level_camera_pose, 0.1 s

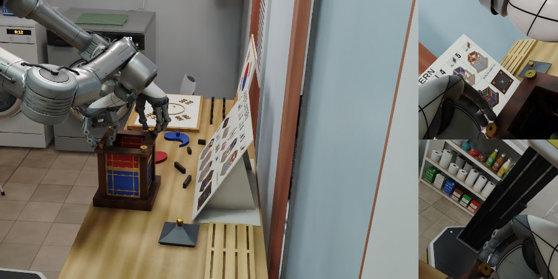R -271 643 1379, 0 100 0, -100 0 9, 24, tips 15 30 134, 26 71 136, 7 71 135, -11 44 71. L -144 643 1489, 0 100 0, -88 0 48, 25, tips 15 -30 134, 25 -71 135, 7 -71 135, -11 -43 71. Base. Camera 842, 2 41 91, 100 -4 0
R432661595500600500400500509024t500500500i500500500m500500500r500500500 L464661622500600500412500548025t500500500i500500500m500500500r500500500 B500500500

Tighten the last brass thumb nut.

R432661595500600500401500512015t501503500i500494500m500496500r500500499 L464661622500600500414500551015t501496500i500504500m500506500
